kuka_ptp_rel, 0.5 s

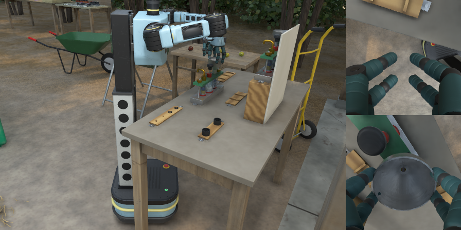R joints 103 -1 -95 82 103 -86 -29, 413 94 1047, 0 0 -100, -36 93 0, 71, tips 19 -43 131, 19 44 131, -19 45 132, -19 -42 131. L joints 91 83 -90 117 -89 91 -75, 402 361 1009, 0 0 -100, -32 -95 0, 16, tips 18 16 131, 19 -16 131, -19 -16 131, -19 16 131. Torso joints 734. Base. Camera 117 -1476 1481, 3 89 -46, 100 -2 3

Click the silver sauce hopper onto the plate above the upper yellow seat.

R: PTP_REL {A1 -0.89, A2 -0.06, A3 -0.62, A4 0.15, A5 -0.78, A6 0.76, A7 0.13}
R: GRIP(55.6)
L: PTP_REL {A1 -0.01, A2 -0.05, A3 -0.01, A4 -0.09, A5 0.00, A6 -0.01, A7 -0.03}
